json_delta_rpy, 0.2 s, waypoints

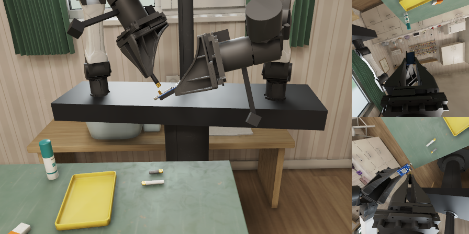R 440 -20 249, 11 51 -85, -55 -68 -48, 7. L 450 52 214, 7 -97 -23, 99 3 17, 24. Camera 1003 136 410, -90 -16 -41, -16 99 -4

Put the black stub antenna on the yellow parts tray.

{"right": {"position": {"x": 1.7, "y": -21.7, "z": 7.7}, "rotation": {"roll": -0.8, "pitch": 4.0, "yaw": -11.4}, "grip": 0.00}, "left": {"position": {"x": -0.6, "y": 12.6, "z": -6.0}, "grip": 0.30}}
